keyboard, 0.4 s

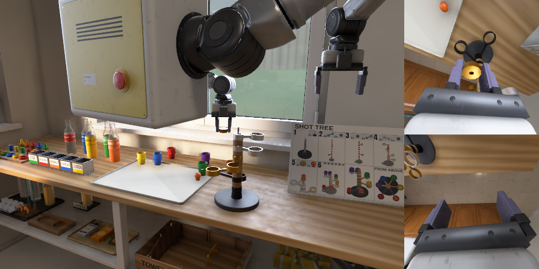R 374 56 754, 0 100 0, 96 0 -28, 94. L 85 232 1064, 0 100 0, 99 0 -11, 35. Base. Camera 1294, 0 23 97, 100 0 0

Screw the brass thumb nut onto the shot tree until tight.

L> d35 r49 s81 q8 x5
